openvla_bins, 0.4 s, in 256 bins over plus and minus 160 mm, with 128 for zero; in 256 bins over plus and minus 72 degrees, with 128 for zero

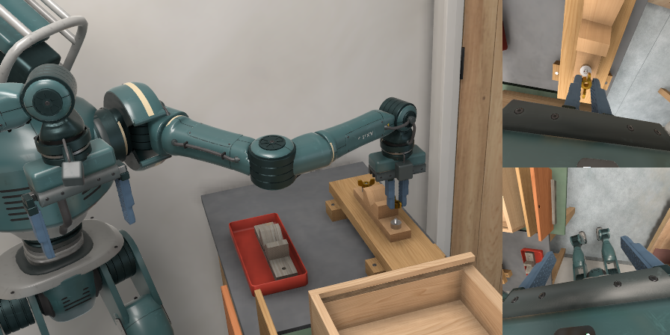R -228 89 853, 11 88 47, -82 35 -46, 110. L 320 74 1333, 11 87 47, 97 -19 14, 17. Base. Camera 882, -11 -88 -47

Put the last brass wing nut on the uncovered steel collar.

128 128 128 128 128 128 255 129 135 132 128 128 128 0 128 128 128
